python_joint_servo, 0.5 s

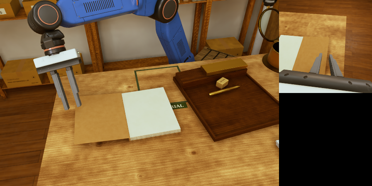R joints 12 20 65 30 87 -58, 1038 -98 82, 25 45 -86, 74 -66 -14, 28. Camera 1325 421 587, -58 -48 -65, -61 79 -4
arm.servo_j([0.211, 0.342, 1.126, 0.519, 1.511, -1.004])
arm.gripper.move(0.028)

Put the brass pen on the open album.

arm.servo_j([0.115, 0.209, 1.229, 0.448, 1.532, -1.148])
